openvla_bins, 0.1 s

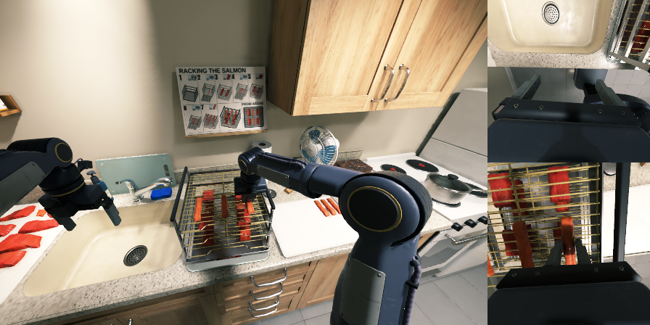R 18 147 652, -4 68 73, 99 -8 12, 26. L -428 173 464, 0 85 53, 99 -7 12, 110. Base. Head -8 32. Camera 887, 0 -85 -53

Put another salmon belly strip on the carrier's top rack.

128 128 128 128 128 128 55 128 128 128 128 128 128 255 128 128 128 128 128
